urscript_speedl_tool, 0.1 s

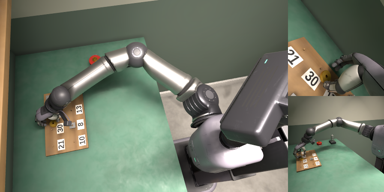R -341 853 267, 0 100 -1, -97 0 -24, 38, tips 12 14 104, 20 65 105, 5 65 106, -8 34 55. Base. Camera 902, 4 91 41, 100 -5 0

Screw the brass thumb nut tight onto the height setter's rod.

speedl(in_tool([0.004, 0.007, 0.055, 0.00, 0.00, 0.00]), a=5)
rq_move(154)
set_thumb([-0.001, 0.052, 0.000])
set_index([0.000, -0.040, 0.000])
set_middle([0.000, -0.050, 0.000])
set_ring([0.000, 0.000, 0.000])
set_base([0.000, 0.000, 0.00])
